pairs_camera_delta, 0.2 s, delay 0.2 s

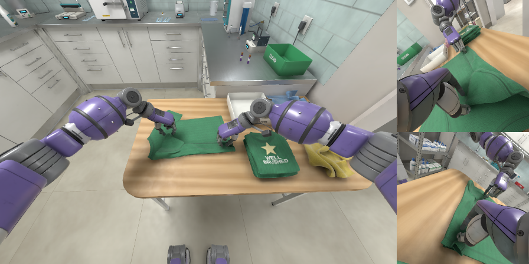R 119 56 596, 0 62 78, -100 3 -3, 0, tips 15 37 124, 16 60 125, 6 44 73, -10 40 65. L -141 5 620, 0 62 78, -99 10 -8, 13, tips 15 -27 125, 15 -67 125, 6 -43 74, -10 -40 66. Base. Head 0 52. Camera 1320, 0 -62 -78

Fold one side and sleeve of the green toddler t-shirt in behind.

R: position x=+0 y=+0 z=+1 grip=+2 thumb thumb_x=+0 thumb_y=-1 thumb_z=+0 index index_x=+0 index_y=+0 index_z=+0 middle middle_x=+0 middle_y=+0 middle_z=+0 ring ring_x=+0 ring_y=+0 ring_z=+0 | L: position x=+0 y=-2 z=-10 grip=+5 thumb thumb_x=+0 thumb_y=+3 thumb_z=+0 index index_x=+0 index_y=-3 index_z=+0 middle middle_x=+0 middle_y=+0 middle_z=+0 ring ring_x=+0 ring_y=+0 ring_z=+0 | base forward=+0 left=+0 turn_left=+0.0
